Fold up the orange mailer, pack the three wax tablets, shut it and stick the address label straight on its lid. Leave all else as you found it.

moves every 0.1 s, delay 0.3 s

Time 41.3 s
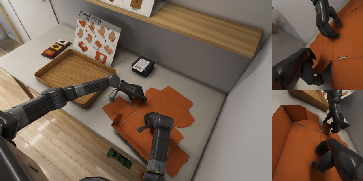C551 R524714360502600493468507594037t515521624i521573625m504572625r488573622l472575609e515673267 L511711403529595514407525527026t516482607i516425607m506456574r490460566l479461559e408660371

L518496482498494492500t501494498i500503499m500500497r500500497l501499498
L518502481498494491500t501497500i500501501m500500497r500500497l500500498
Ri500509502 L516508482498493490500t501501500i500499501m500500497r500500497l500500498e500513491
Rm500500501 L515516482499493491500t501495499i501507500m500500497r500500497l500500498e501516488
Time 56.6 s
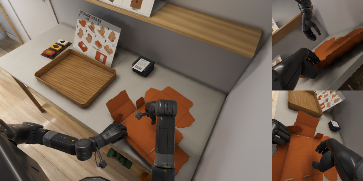C551 R523684357503599488471513595037t515521624i521573626m504573625r488573622l472575609e524663270 L488707344541585533434553447010t516465623i521441625m504439625r488440622l472438609e377690341

Lt500496500i500504500m500504500r500506500l501505500
Lt500496500i500504500m500504500l501504500
Lt500496500i500499500m500505500
L498499500t500498500i500501500m500501500r500503500l500504500
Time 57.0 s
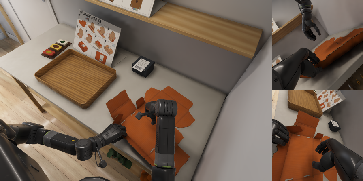C551 R523684357503599488471513595037t515521624i521573626m504573625r488573622l472575609e524663270 L488707344541585533434553447005t515464624i521444625m504444625r488446622l472443609e377690341

L496499503t501490497i499506498m500501499
L492499507500501500500t502482492i499510496m500503497r500504498e490493510
L486499513500502500500t502479491i499511496m500505497r501505498e482488515
L480499518500503500500e474483518
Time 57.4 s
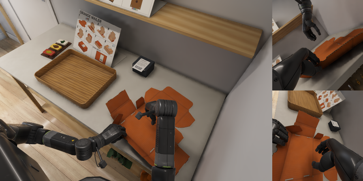C551 R523684357503599488471513595037t515521624i521573626m504573625r488573622l472575609e524663270 L488707344541585533434553447001t515462625i521445626m504447626r487449623l472448609e377690341

L475499522500504500500t502480492m501505498r501505498l500501500e468479519
L473499524500504500500e466475520
L473499525500504499500e466472519
L475499524500504499500
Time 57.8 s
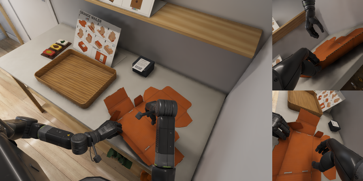C551 R523684357503599488471513595037t515521624i521573626m504573625r488573622l472575609e524663270 L482707350542585532432553449000t515460624i521447625m504447625r487449623l472449609e370685346

L477499521500504500500
L481499517500503500500
L487499511500502500500
L493499506
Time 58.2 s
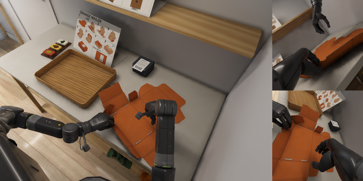C551 R523684357503599488471513595037t515521624i521573626m504573625r488573622l472575609e524663270 L471707361545584529429554454000t515460624i521447625m504448625r487449622l472450609e356674354

L497500502
hold
hold
Lt501487496i500506498m500503499r501503498
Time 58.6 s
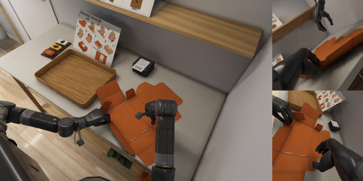C551 R523684357503599488471513595037t515521624i521573626m504573625r488573622l472575609e524663270 L466707365546585528428553456000t515460624i521447625m504448625r487449622l472450609e349667356

Lt500498500i500501500m500501500r500501500
Lt500501500i500499500m500499500r500499500l500499500
Lt500501500i500498500m500498500r500498500l500498500
Lt500501499m500497499r500498500l500497500
Lt500502500i500497500m500497500r500497500l500496500
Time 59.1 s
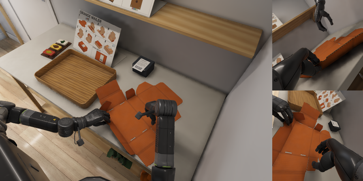C551 R523684357503599488471513595037t515521624i521573626m504573625r488573622l472575609e524663270 L466707365546584528428553456000t515462625i521447626m504447625r487449623l472450609e349667356

Lt500508499i500492499m500492500r500490500l500491500
Lt500508500i500492500m500492501l500488500
L500498499t500505500r501492499
Ll500494500
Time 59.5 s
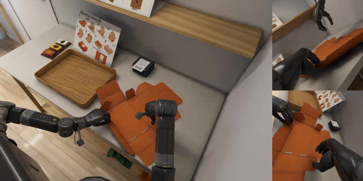C551 R523684357503599488471513595037t515521624i521573626m504573625r488573622l472575609e524663270 L466707365545585528428553455005t515464624i521444625m504444625r487446622l472446609e349667356

L498495498t500502500i500497500m500497500r500496500l500495500
L492488493t500502500i500497500r500497500
R496498498502502500500t500498500i500503499m500502500r500502500l500502500 L489480490500501501500t500503500i500496500m500496500r500496500l500496500
R486496495504508500500e502507489 L491475493500502501500t500504500i500496500m500496500r500496500l500497500
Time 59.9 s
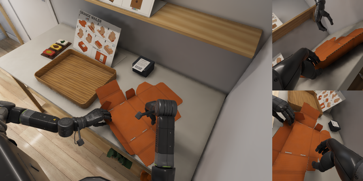C551 R523684357503599488471513595037t515521624i521573626m504573625r488573622l472575609e524663270 L465707365546585528428553455019t515470624i521437625m504437625r488436621l472435609e349667356

R477495492506513500500t500496500i500504500m500504500r500504500l500504500e502511483 L497473501499505503500t500504500m500496500l500496500
R473495491507515501500t501496500i500503500r500504500l500504500e498515484 L504471511498509505500t500504500i500496500m500496500r500496500l500496500
R472494492508516501500t501495500i500504500m500504500r500504500l500504500 L509469520497512507500t500504500m500497500l500496500
R472494493507516501500i500504500m500504500r500504500l500504500 L512468528497513508500t500504500i500496500m500496500r500496500l500496500
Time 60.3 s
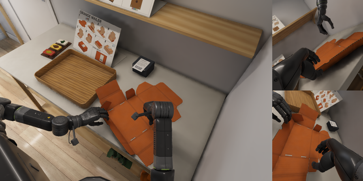C551 R519684356503600491479509597041t514519624i521575625m504575625r488575622l472577609e524664268 L462699363545585527427552457027t515474624i521432625m504432625r488431622l472430609e346662358

R477494494506513501500t500497500e494510493 L512470530497514508500t500504500i500497500r500497500l500497500
R487497496504507501500e499503495 L511473528497515508500t500504500i500496500m500496500r500496500l500496500
L510478525497515507500i500498500m500498500r500498500l500498500
L509482522498516507500t500504500i500496500m500496500r500496500l500496500
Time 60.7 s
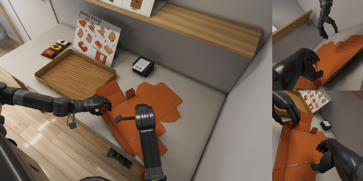C551 R507681353501600502501498600050t515514624i521580625m504580625r488580622l472582609e522671262 L465687372540590516415543468036t515478624i521428625m504427625r488427622l472425609e348647368

L508485520499517508500
L507487519499518508500t500504500i500496500m500496500r500496500l500496500
L508489521499521509500t500504500i500497500m500497500r500497500l500497500
L507490516499519507500t500503500
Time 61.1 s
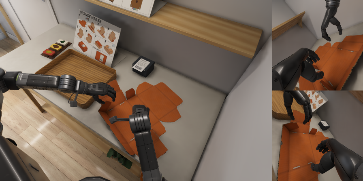C551 R506681353500600504505496600052t515513624i521580625m504581625r488581622l472583609e521672261 L469679382532595505406532487044t515483624i521424625m504423625r488423622l472421609e352635375

L504493507500511504500
hold
R499498498
hold
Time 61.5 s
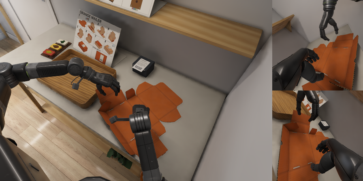C551 R506681353500600504505496600052t515513624i521580625m504581625r488581622l472583609e521672261 L471675390521598497403522512052t515487624i521420625m504420625r488420622l472417609e362632380

hold
hold
B499505497
B498516492
B497528486
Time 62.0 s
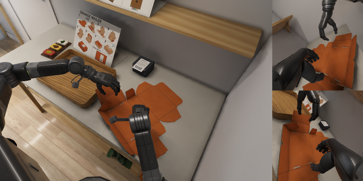C551 R505681353500600504505496600052t515513624i521580625m504581625r488581622l472583609e521672261 L471675390521598497403521513052t515487624i521420625m504420625r488420622l472417609e362632380

B496539481
B495548476
B495554473
B495557472
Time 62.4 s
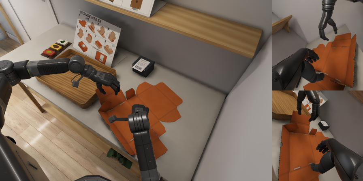C551 R504681354500600504507496600052t515513624i521580625m504581625r488581622l472583609e517672262 L470675391520598497403520515052t515487624i521420625m504420625r488420622l472417609e360632385

B494557472
B494553474
B495549475
L501498497 B496540480
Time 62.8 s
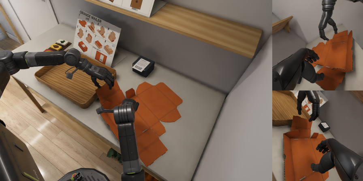C551 R492681362501600504514496599052t515513624i521580625m504581625r488581622l472583609e499672269 L461675402520598495405521522052t515487624i521420625m504420625r488420622l472417609e353632403

B497530485
L502498497500500500500 B498517492
L502498496
hold
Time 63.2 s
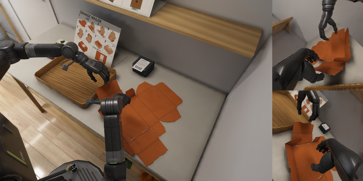C551 R483681370501600504521496598052t515513624i521580625m504581625r488581622l472583609e483672276 L455675413520598494407521529052t515487624i521420625m504420625r488420622l472417609e347632421

hold
hold
hold
hold
